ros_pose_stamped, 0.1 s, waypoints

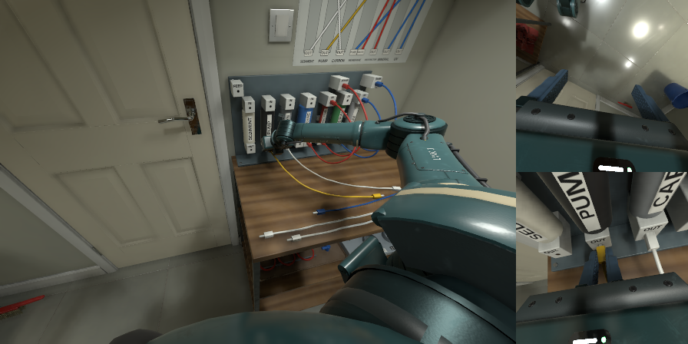R 607 -453 83, 68 -25 -69, -35 -94 -1, 14. L 300 379 210, 0 -1 -100, 1 100 -1, 110. Base. Head -34 38. Camera 99 -48 461, 66 -44 -61, -56 -83 0
right_pose: {position: {x: 0.6067, y: -0.4533, z: 0.0829}, orientation: {x: 0.905, y: -0.167, z: 0.385, w: 0.065}}
right_gripper: {position: 0.0135}
left_pose: {position: {x: 0.2998, y: 0.3789, z: 0.2100}, orientation: {x: 0.003, y: 1.000, z: -0.003, w: 0.002}}
left_gripper: {position: 0.1100}
base: {forward: 0.0000, left: 0.0000, turn_left: 0.000}
head: {pan: -0.591, tilt: 0.662}

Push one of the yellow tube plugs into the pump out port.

right_pose: {position: {x: 0.6166, y: -0.4560, z: 0.0828}, orientation: {x: 0.904, y: -0.166, z: 0.388, w: 0.065}}
right_gripper: {position: 0.0000}
left_pose: {position: {x: 0.3014, y: 0.3786, z: 0.2099}, orientation: {x: -0.001, y: 1.000, z: -0.001, w: 0.000}}
head: {pan: -0.579, tilt: 0.657}
